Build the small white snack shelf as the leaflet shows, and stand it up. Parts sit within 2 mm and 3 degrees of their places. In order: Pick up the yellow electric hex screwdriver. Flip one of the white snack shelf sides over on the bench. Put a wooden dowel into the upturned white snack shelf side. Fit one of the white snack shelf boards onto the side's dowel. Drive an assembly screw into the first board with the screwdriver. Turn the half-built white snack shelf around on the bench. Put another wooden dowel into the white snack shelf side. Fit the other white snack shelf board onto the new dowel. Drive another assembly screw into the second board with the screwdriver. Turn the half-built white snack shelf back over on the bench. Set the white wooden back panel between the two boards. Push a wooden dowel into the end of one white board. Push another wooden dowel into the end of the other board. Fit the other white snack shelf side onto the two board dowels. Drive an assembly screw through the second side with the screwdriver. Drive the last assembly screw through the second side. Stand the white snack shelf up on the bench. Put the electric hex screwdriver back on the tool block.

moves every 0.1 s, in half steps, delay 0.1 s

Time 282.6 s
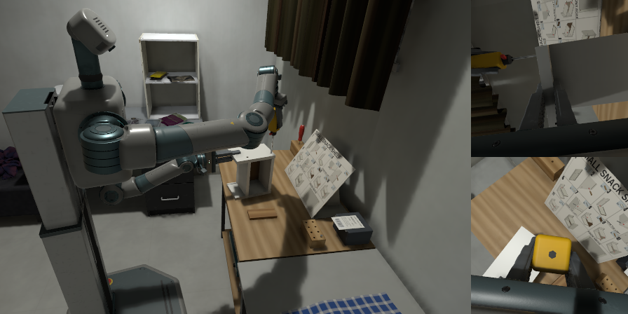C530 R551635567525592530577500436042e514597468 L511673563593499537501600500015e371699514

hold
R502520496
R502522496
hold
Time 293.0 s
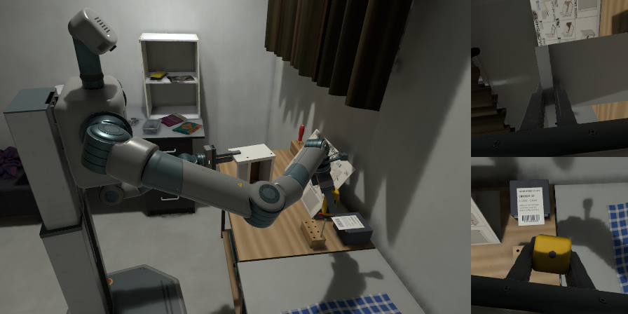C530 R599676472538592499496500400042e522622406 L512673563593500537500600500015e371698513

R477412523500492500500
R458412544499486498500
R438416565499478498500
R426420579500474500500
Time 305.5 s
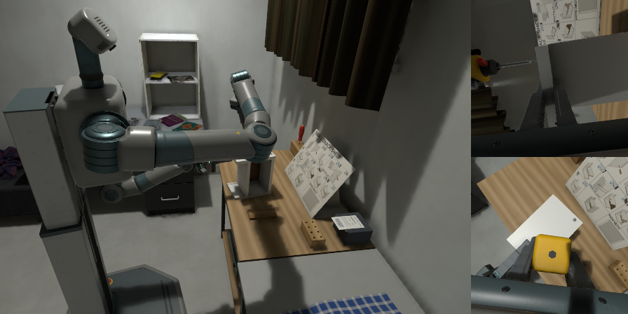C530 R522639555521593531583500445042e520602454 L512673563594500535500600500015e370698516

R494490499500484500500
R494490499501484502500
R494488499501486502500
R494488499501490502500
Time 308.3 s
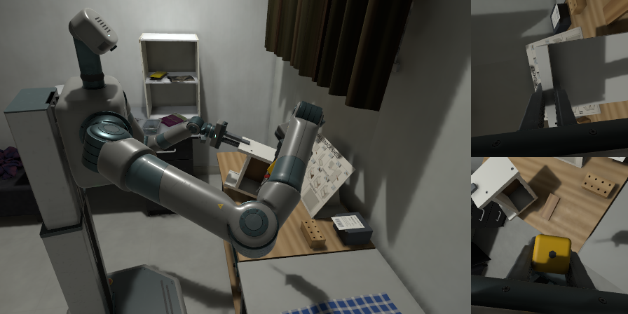C530 R543632461488589544543545421042e513610368 L522659559594530481471596505015e385681588

R523500373504520519500 L526460502511538522500
R526498374504520519500 L527462503513536522500
R526498374504520519500 L525468504514534524500
R525498382503518518500 L526474506514532524500
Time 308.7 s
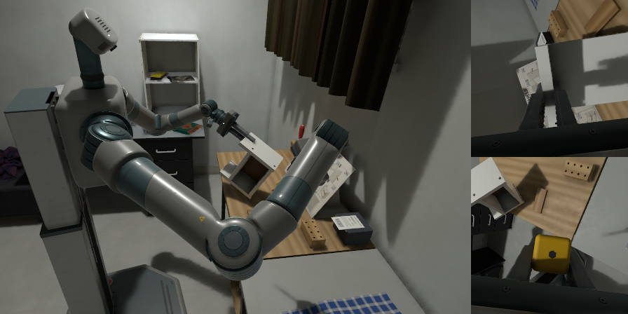C530 R548632438483586548527551418042e504609354 L527655559578549461456587521015e399660609

R514498419502514513500 L526482506518530526500
R504496461 L525492507521530527500
L523500508524528527500
L524510510525526529500
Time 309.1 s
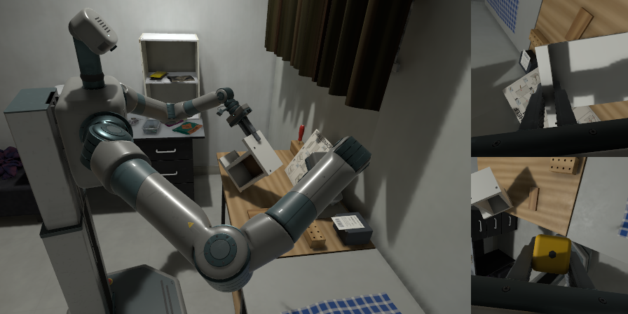C530 R551632425480584551517554417042e498608347 L532654560555571455445571545015e421642613

L522522511528522529500
R496496501 L522530511532520531500
L522542514533518533500
L523550516536516533500
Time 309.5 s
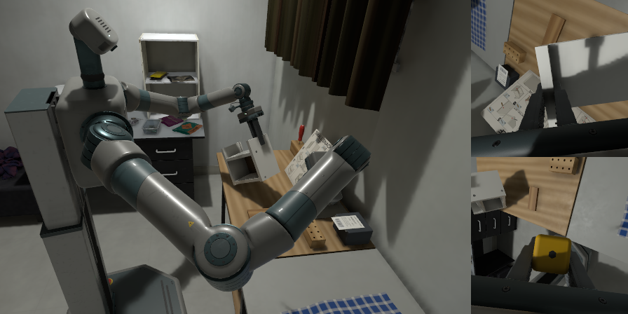C530 R551633425480584551517554417042e498608347 L537661562533588464441548565015e438632608

L523562518537512532500
L523572518540508533500
L521580519542506532500
L519582521540504533500
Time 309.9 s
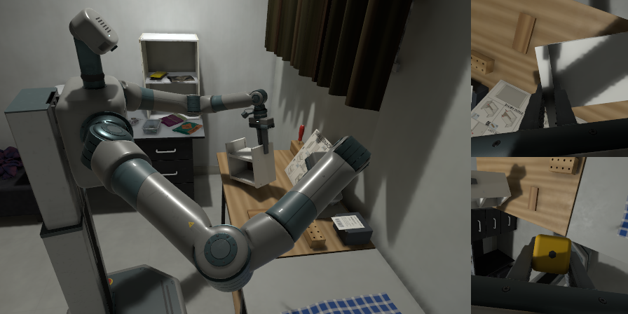C530 R551633425480584551517554417042e498608347 L542673564515597481440524576015e449627600

L512568516532502524500
L504548512520500515500
L497532507
L493522505
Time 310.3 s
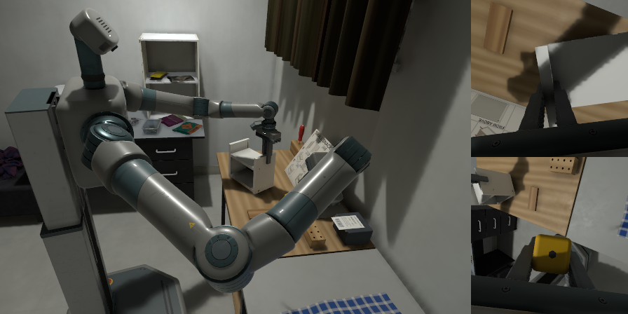C530 R551633425480584551517554417042e498608347 L545686566503600497439505579015e459626589

L494514502
hold
L496502501
hold
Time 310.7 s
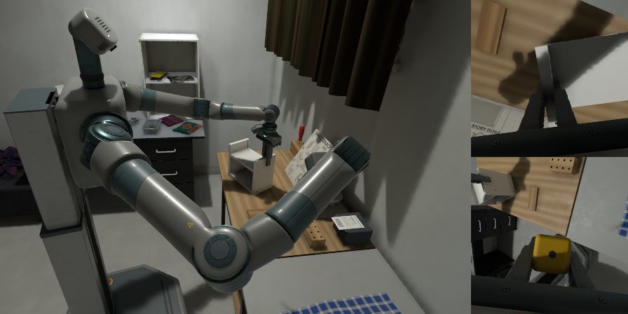C530 R551633425480584551517554417042e498608347 L545688566501600501439500579015e461626586

hold
hold
hold
R497494502
R495494503
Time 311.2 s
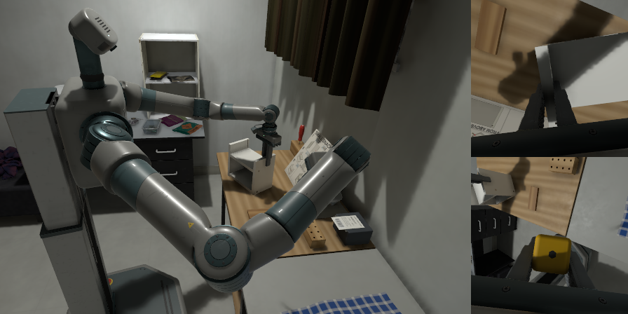C530 R551633425480584551517554417042e499608347 L545688567501600501439500579015e461626586

hold
hold
hold
L496496501500500497500
hold
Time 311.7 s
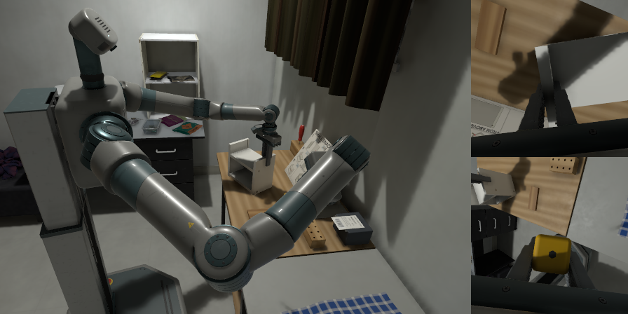C530 R551632425480584551517554417042e499608347 L545688567501600501439500579015e460626586

hold
L498496501
L496496501
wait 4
L497498502500500500535
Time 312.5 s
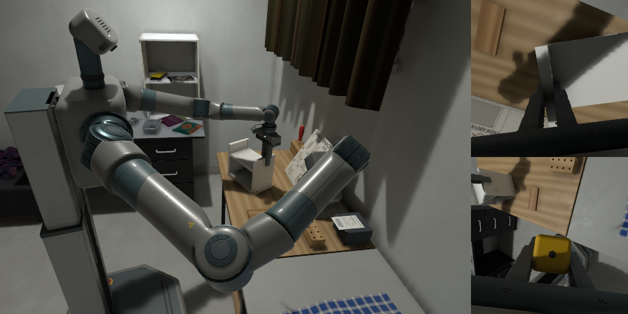C530 R551632425480584551517554417042e499608347 L544688566501600501439500580015e460626586

hold
L497498500
hold
R497496502 L497480500497498500500
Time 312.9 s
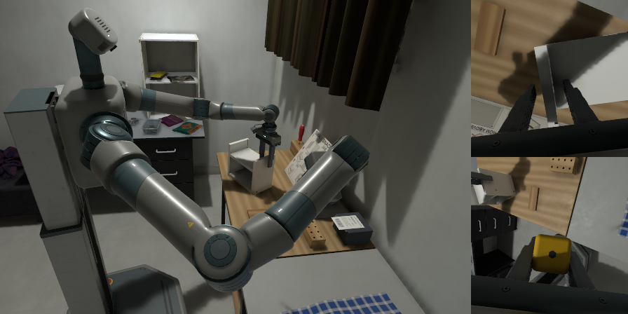C530 R551632425480584551517554417042e499608347 L544688567501600501439500580050e460626586

L498448501496498501500
L492420503497498500500
L479408505499500496500
L453414513501500492500
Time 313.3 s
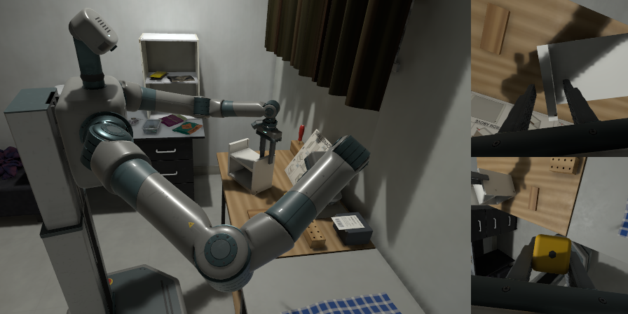C530 R551632425480584551517554417042e499608347 L544681567501600499439501579050e461623587

L427424522505500487500
L409434527506500484500e425486592
L399442527507500483500e416476596
L396444526507500483500e415478587
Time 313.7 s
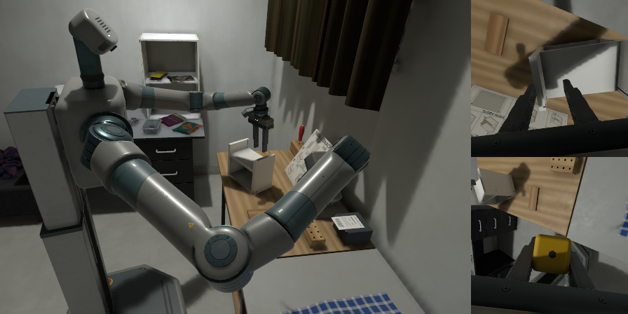C530 R551632425480584551517554417042e499608347 L532666570510599503439504579050e447620605

L398444525507500483500e413470581
L398442525506500484500e412460577
L399442527505500482500e409458572
L398442525505500482500
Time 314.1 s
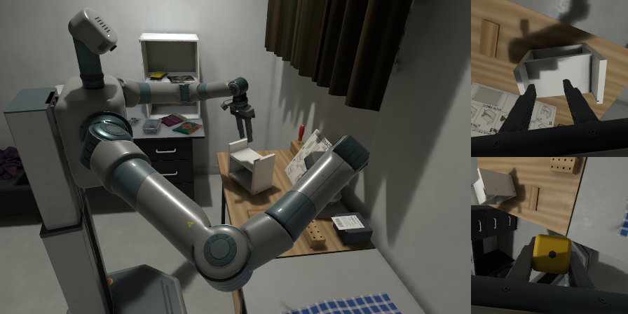C530 R551632425480584551517554417042e499608347 L517657574521598507440507579050e435615616

L399442527505500482500
L416452523505500487500
L448472512
hold
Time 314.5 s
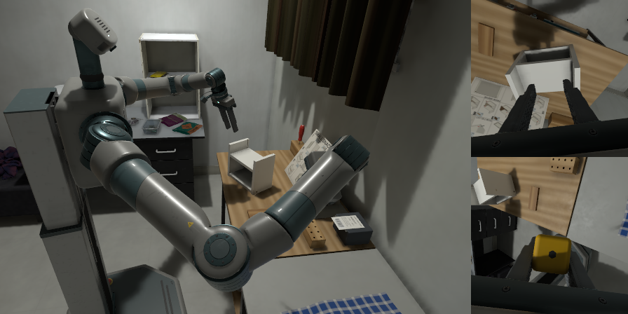C530 R551632425480584551517554417042e499608347 L498647579532594511441511580050e417610627

hold
hold
hold
B501501502
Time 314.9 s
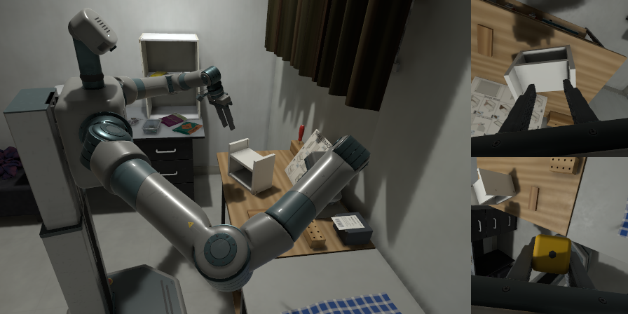C530 R551633425480584551517554417042e499608347 L497646579532594511441511580050e417610627

B504506509
B509512519
L499502508 B514519529
B518525539
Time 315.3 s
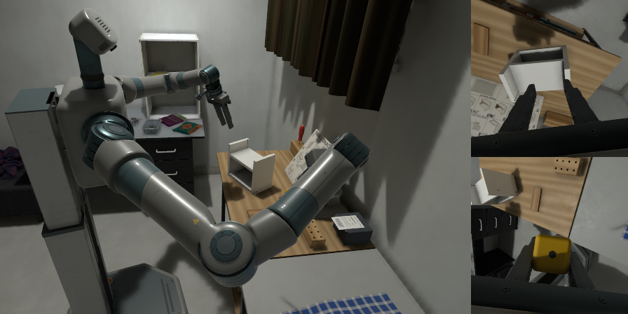C530 R553632435478584550520554418042e507608359 L493645587532594513438510577050e410610634

B522531548
B525536555
B528540562
B530544568
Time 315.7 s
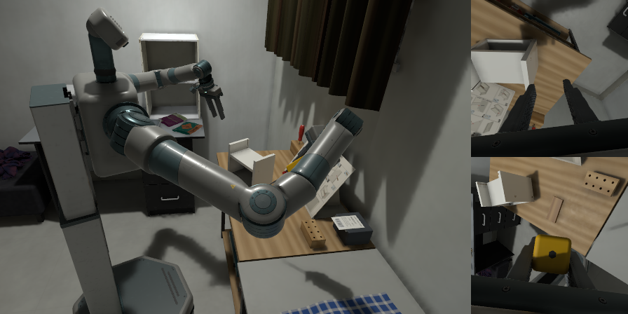C530 R560632480471584546532554422042e527608400 L478646621529594517426511567050e385610655

B532547573
B533550576
B534552579
B535552580
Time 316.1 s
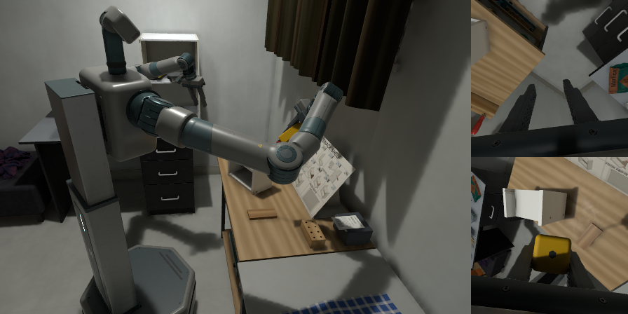C530 R559633536462584539547554430042e540608444 L450646658525594522415511551050e357610672

B535551580
B533550578
B532549574
B531546570
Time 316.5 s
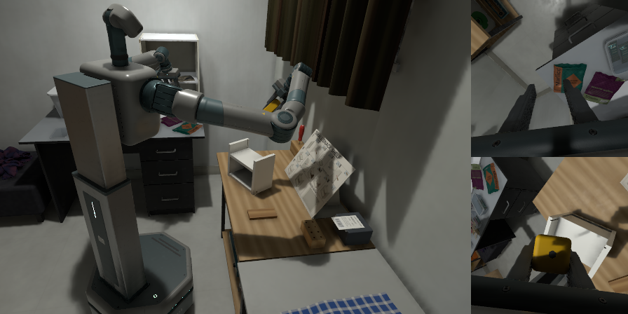C530 R541633604454584529562554443042e545608509 L407646696519594528405511529050e313610687

B529542565
B526537559
B522532551
B519527542
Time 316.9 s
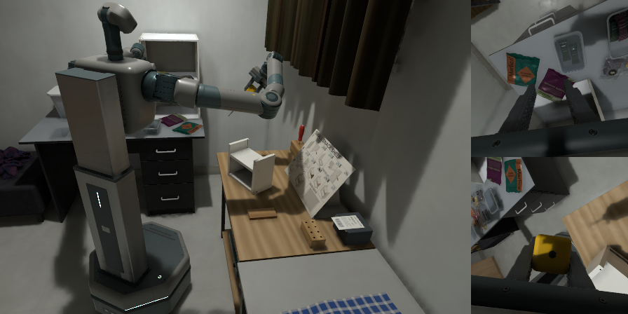C530 R511632660449584518573553458042e535608573 L360646721513594531401511508050e268610691

B515521533
B511514523
B506508513
hold
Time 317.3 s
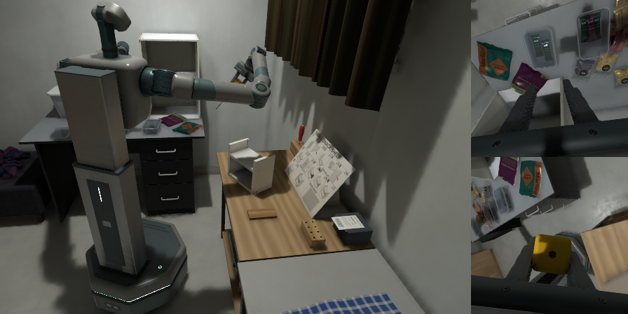C530 R496632680448584514577553465042e529608591 L340646727510594532401511499050e255610690

hold
hold
hold
hold
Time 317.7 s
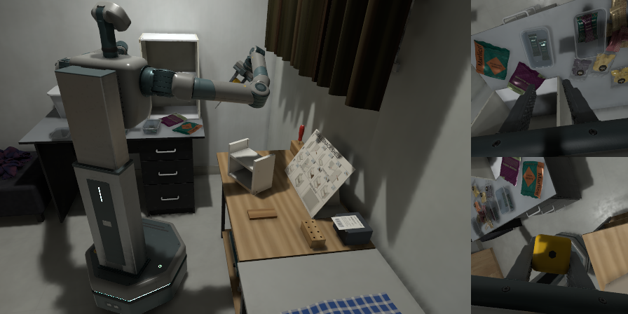C530 R496632680447584514577554465042e529608593 L340646727510594533401511499050e253610690

hold
hold
hold
hold
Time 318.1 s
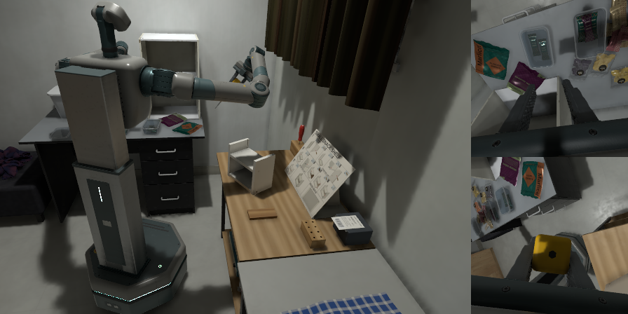C530 R495632681447584513577554465042e529608593 L339646727510594532401511498050e254610690

hold
hold
R541508486499502498500
R585522472499506496500
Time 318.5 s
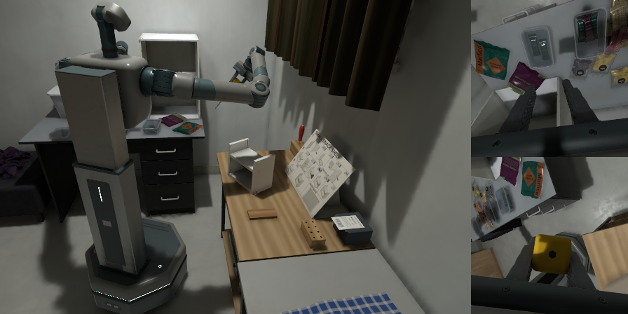C530 R496632681447584514577554465042e529608592 L339646727510594532401511498050e254610690

R617530462498510494500
R625532459499512491500
R626532460499514488500
R624534461498518487500
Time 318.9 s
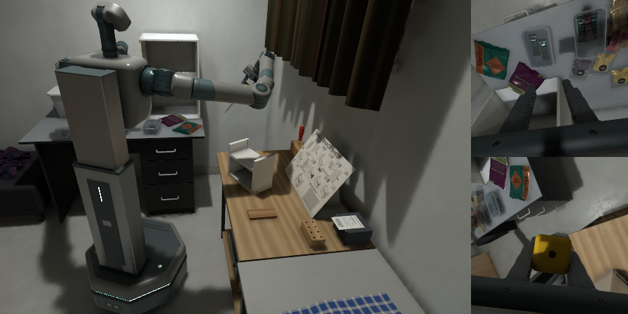C530 R513637676450585515576551461042e530607586 L340646727510594533401511499050e254610690

R626534463496522483500
R626534463496524481500
R627534462495528479500
R629532461496532476500
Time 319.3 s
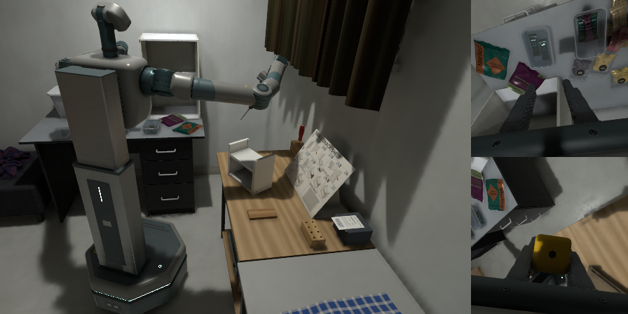C530 R536644669460590519575544451042e531605580 L339646727510594532401511498050e253610690

R629532461494534475500
R630532462495536472500
R630532462494540470500
R633532460494544470500
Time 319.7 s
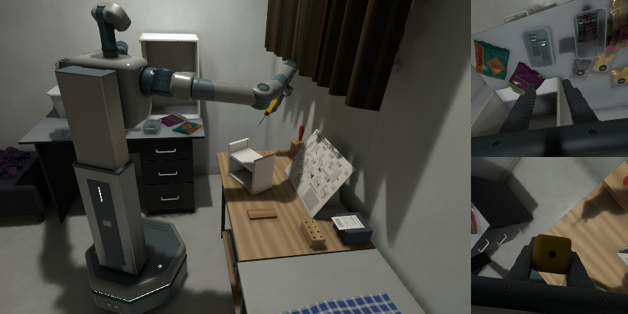C530 R563652662480595523568530433042e532604575 L340646727510594533401511499050e253610690

R633530460494546467500
R635530459493548466500
R634530457491550463500
R634530457491552463500
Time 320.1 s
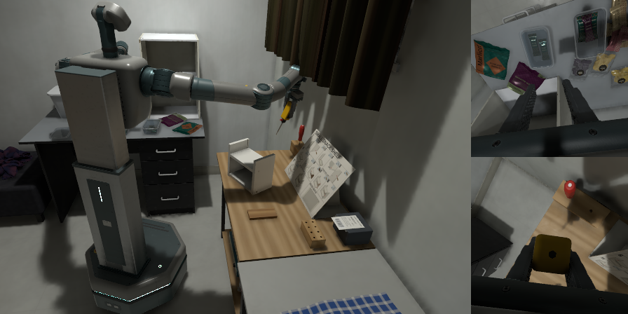C530 R584658656502598521553517417042e532604574 L340646727510594532401511499050e253610690

R632530458491554460500
R623532460492552461500
R589544469495540469500
R549554483496524481500
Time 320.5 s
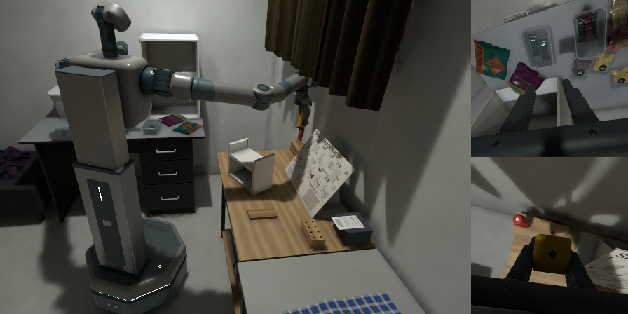C530 R609665648529595511526503403042e531606578 L340646727510594533401511498050e253610690

R519542492
R503520498
hold
R496494501502500499500
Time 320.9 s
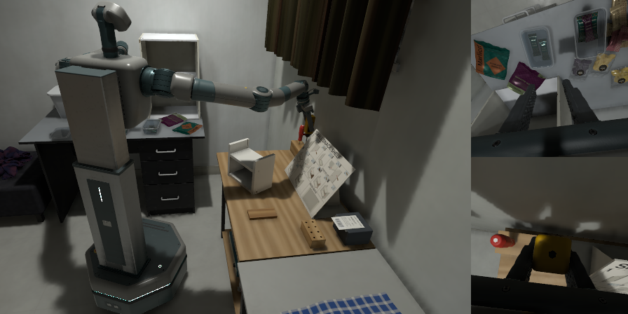C530 R616673646537593505516499401042e530609581 L340646727510594532401511499050e253610690

hold
hold
hold
hold
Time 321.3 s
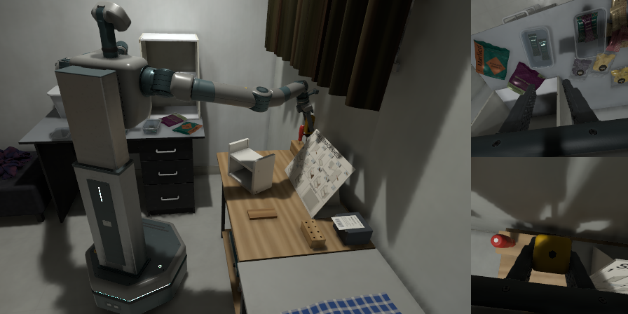C530 R615673646538593506516500401042e530609580 L339646727510594532401511498050e253610690

hold
R496494498
R497496502
R496496512
R495498521
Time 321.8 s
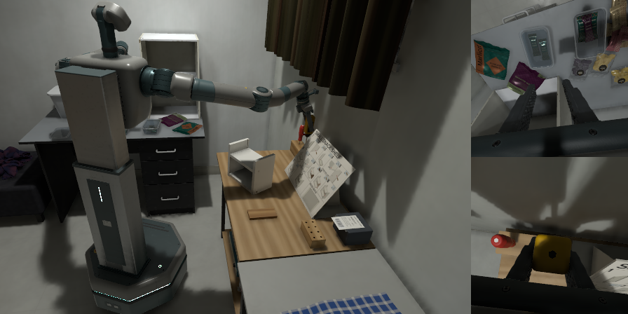C530 R615673646537593506516500401042e530609582 L339646727510594532401511498050e253610690

R494502519
R495504513
hold
R497502500
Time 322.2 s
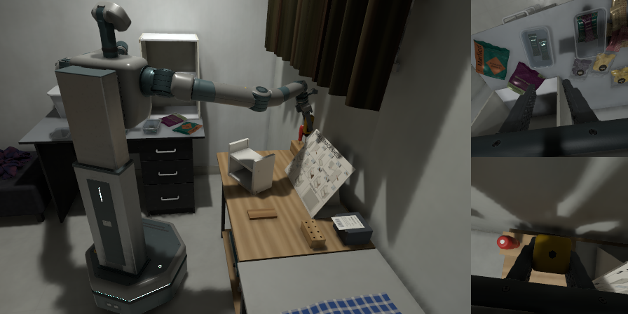C530 R615674650537593506516500401042e530610585 L339646727510594532401511498050e253610690

R498514497
R496530498
R496540498
R494546499
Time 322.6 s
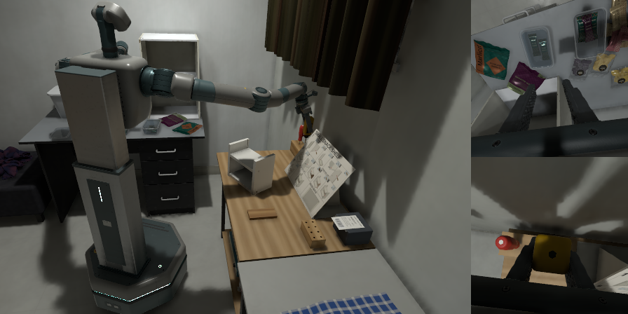C530 R615679650537593506516500401042e529612586 L339646727510594533401511499050e253610690

R496554498
R496554498
R496542498
R496524498
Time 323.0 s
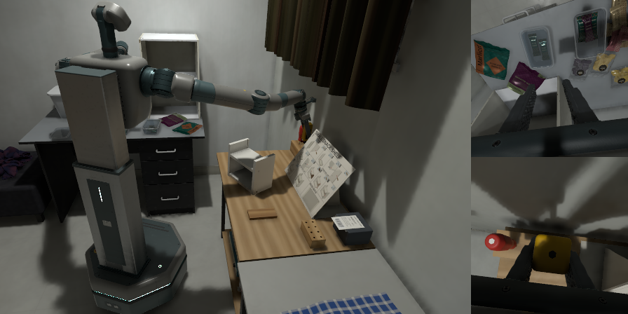C530 R615688650538592506516500401042e528615587 L340646727510594532401511498050e253610690

R496508498
hold
hold
hold
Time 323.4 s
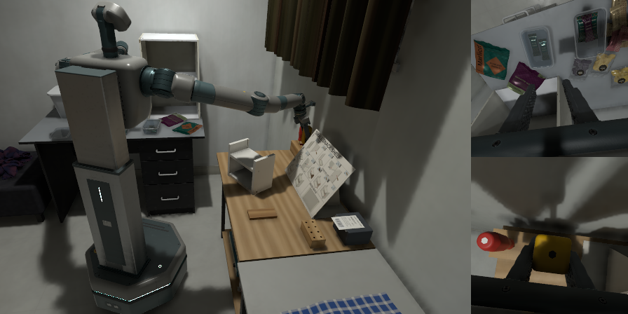C530 R615692650538592506516500401042e528617588 L339646727510594532401511498050e253610690

R496496498500500500533
hold
hold
hold
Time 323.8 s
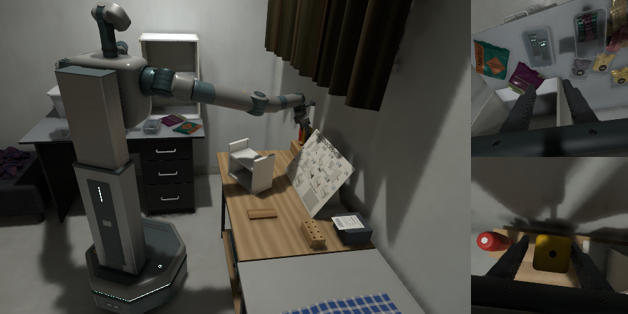C530 R615692650538592506516500401075e528617588 L339646727510594533401511498050e253610690

hold
hold
R492482499
R480456497
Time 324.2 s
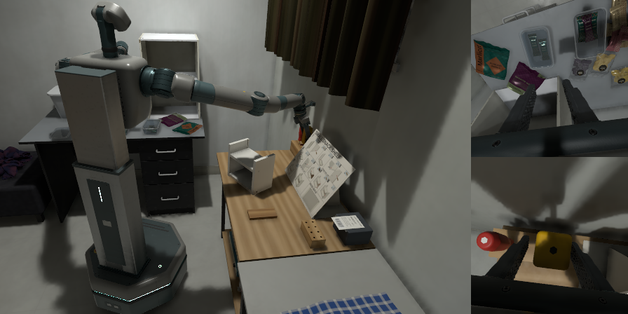C530 R615692650537593506516500401075e528617588 L339646727510594532401511498050e254610690

R470430492
R460416492
R451412490
R439412489500500500500
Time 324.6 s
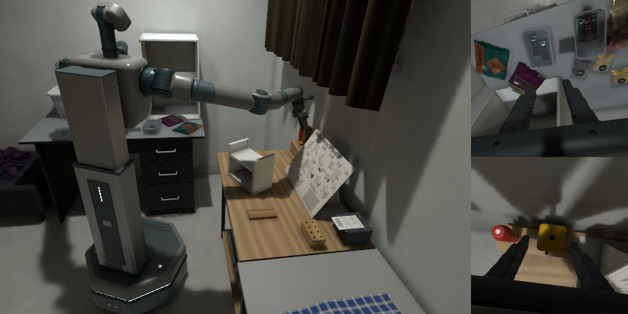C530 R609678649538592506516500401075e530611578 L339646727510594533401511498050e253610690

R426412489
R415414487
R411414485
R408416484
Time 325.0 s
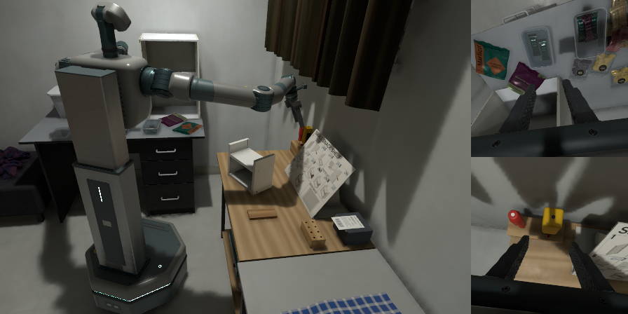C530 R597665647539592506516500401075e532605569 L339646727510594532401511498050e254610690

R422428486
R453456492
hold
R494496499
